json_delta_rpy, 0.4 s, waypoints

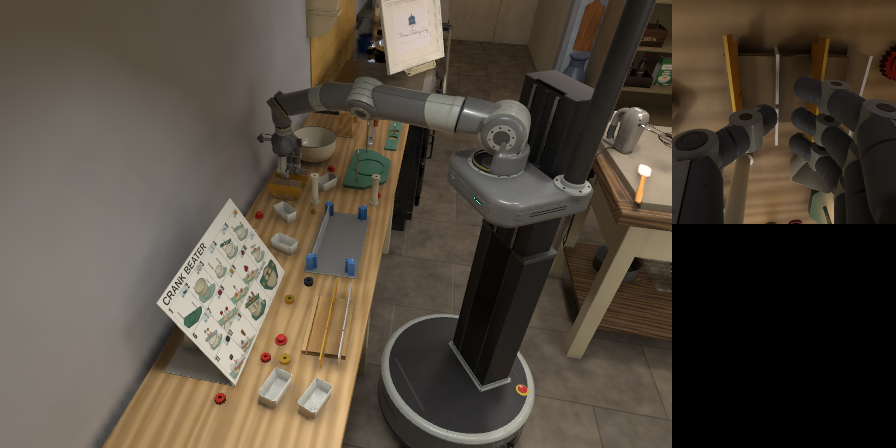R 498 -624 91, -5 -7 -100, -54 -84 9, 12, tips 0 -18 175, 30 17 178, 0 17 178, -30 17 178. Base. Camera 847 910 1036, -27 -75 -61, -94 33 1

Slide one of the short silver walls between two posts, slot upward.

{"arm": {"position": {"x": 1.2, "y": 3.4, "z": -32.5}, "rotation": {"roll": 0.0, "pitch": 0.0, "yaw": 1.1}, "thumb": {"thumb_x": 0.0, "thumb_y": 0.4, "thumb_z": 0.0}, "index": {"index_x": 0.0, "index_y": 0.1, "index_z": 0.0}, "middle": {"middle_x": 0.0, "middle_y": 0.1, "middle_z": 0.0}, "ring": {"ring_x": 0.0, "ring_y": 0.1, "ring_z": 0.0}}}
